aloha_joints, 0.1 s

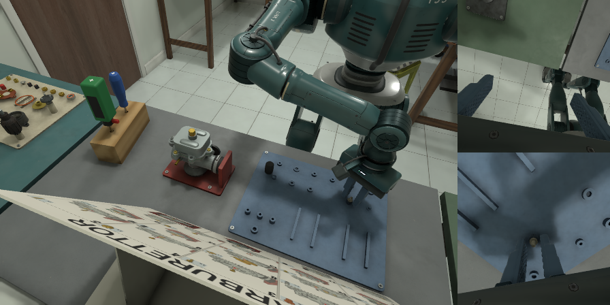R joints 83 11 -98 92 -97 80 -67, 417 23 26, 0 1 -100, -51 -86 -1, 20. L joints 140 77 -108 114 -66 114 -140, 331 366 307, 0 0 -100, 0 -100 0, 110. Torso joints 355. Base. Camera 861 -113 563, -63 -25 -73, -37 93 0
[2.447, 1.344, -1.885, 1.986, -1.160, 1.983, -2.442, 1.00, 1.453, 0.190, -1.716, 1.602, -1.693, 1.402, -1.174, 0.18, 0.355, 0.000, 0.000, 0.000]

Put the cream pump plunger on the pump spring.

[2.447, 1.344, -1.885, 1.986, -1.160, 1.983, -2.442, 1.00, 1.453, 0.190, -1.716, 1.601, -1.693, 1.401, -1.174, 0.14, 0.355, 0.000, 0.000, 0.000]
